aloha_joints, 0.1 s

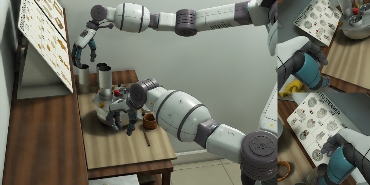R joints 77 24 -39 48 71 -71 -42, 937 -242 204, -1 1 -100, 66 75 0, 66, tips 21 14 153, 34 101 155, 9 101 155. L joints 54 63 -44 111 64 -61 11, 661 304 205, 0 0 -100, -87 49 0, 33, tips 22 -31 153, 34 -84 155, 9 -84 154. Torso joints 540. Base. Camera 451 1608 1174, 10 -85 -52, -99 -12 1
[0.939, 1.095, -0.768, 1.938, 1.125, -1.058, 0.184, 0.27, 0.022, -0.031, 0.153, 0.034, -0.084, 0.155, 0.009, -0.084, 0.154, 1.348, 0.422, -0.686, 0.829, 1.233, -1.244, -0.733, 0.56, 0.021, 0.014, 0.153, 0.034, 0.101, 0.155, 0.009, 0.101, 0.155, 0.540, 0.000, 0.000, 0.000]

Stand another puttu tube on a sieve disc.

[0.938, 1.095, -0.768, 1.938, 1.126, -1.057, 0.184, 0.27, 0.022, -0.031, 0.153, 0.034, -0.085, 0.155, 0.009, -0.084, 0.155, 1.373, 0.401, -0.683, 0.729, 1.229, -1.219, -0.802, 0.56, 0.021, 0.014, 0.153, 0.034, 0.101, 0.155, 0.009, 0.102, 0.154, 0.540, 0.000, 0.000, 0.000]
